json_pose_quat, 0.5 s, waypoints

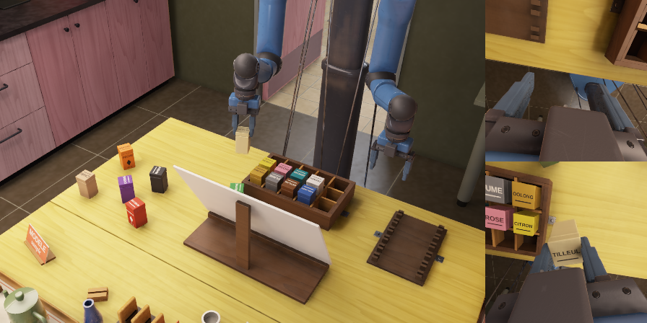R 431 -114 182, 10 2 -99, 37 -93 2, 43. L 300 341 127, 0 0 -100, 0 -100 0, 94. Base. Camera 1581 624 1074, -67 -43 -60, -54 84 0
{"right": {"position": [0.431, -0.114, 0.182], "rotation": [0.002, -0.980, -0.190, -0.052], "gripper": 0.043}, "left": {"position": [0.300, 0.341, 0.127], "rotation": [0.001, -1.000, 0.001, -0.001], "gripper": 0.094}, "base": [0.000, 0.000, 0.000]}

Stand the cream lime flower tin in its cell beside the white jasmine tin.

{"right": {"position": [0.383, 0.082, 0.181], "rotation": [0.018, -0.998, -0.050, -0.022], "gripper": 0.033}}
